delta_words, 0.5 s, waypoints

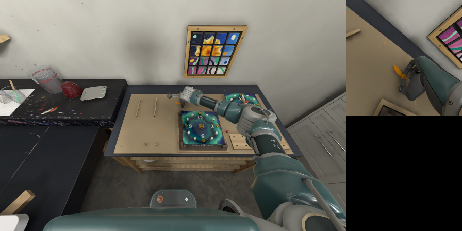R 61 628 553, -1 100 0, 0 0 100, 3, tips 18 33 106, 19 59 108, 6 43 65, -9 40 58, -21 40 53. Base. Head 0 54. Camera 1441, 0 81 59, 100 0 0

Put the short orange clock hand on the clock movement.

R right 15 up 40 near 30 cw 9 close 3t500506497i501492495m500501498r499501499l500501499 B500500500 E500500
